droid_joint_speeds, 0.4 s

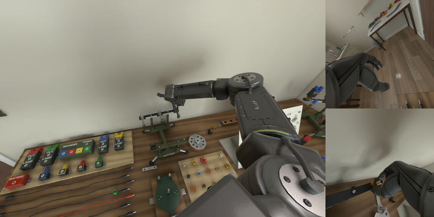R joints 90 54 -113 88 52 -76 110, 566 -401 1021, 0 -1 -100, 44 -90 0, 12, tips 13 22 104, 14 56 105, 5 38 53, -8 35 48, -18 35 43. L joints 107 71 -125 61 66 -74 91, 469 685 1109, -1 0 -100, 8 -100 0, 44, tips 12 -11 105, 20 -67 105, 6 -68 105, -8 -34 55, -18 -33 50. Torso joints 867. Base. Head -30 43. Camera 125 -41 1542, 63 -37 -68, -51 -86 0

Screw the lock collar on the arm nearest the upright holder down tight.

[0.03, 0.15, -0.03, 0.15, -0.14, 0.28, -0.35, 0.86, -0.007, -0.042, 0.011, -0.004, 0.045, 0.015, 0.000, 0.000, 0.000, 0.000, 0.000, 0.000, 0.000, 0.000, 0.000, 0.01, 0.01, 0.00, 0.01, 0.00, 0.00, 0.00, 0.45, 0.000, 0.000, 0.000, 0.000, 0.000, 0.000, 0.000, 0.000, 0.000, 0.000, 0.000, 0.000, 0.000, 0.000, 0.000, 0.000, 0.000, 0.000, 0.000, 0.00, 0.00]
